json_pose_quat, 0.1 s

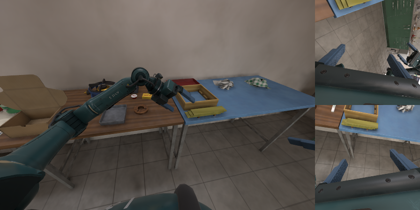R 413 -378 243, 71 28 -65, 57 -77 29, 110. L 494 0 221, 18 -76 -62, -27 -64 72, 110. Base. Head 13 37. Camera 114 19 493, 78 18 -60, 22 -98 0
{"right": {"position": [0.413, -0.378, 0.243], "rotation": [0.003, 0.842, 0.337, 0.421], "gripper": 0.110}, "left": {"position": [0.494, 0.000, 0.221], "rotation": [0.413, 0.896, -0.087, 0.140], "gripper": 0.110}, "base": [0.000, 0.000, 0.000], "head": [0.220, 0.640]}

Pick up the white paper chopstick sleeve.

{"left": {"position": [0.515, 0.021, 0.200], "rotation": [0.284, 0.933, -0.130, 0.180]}}
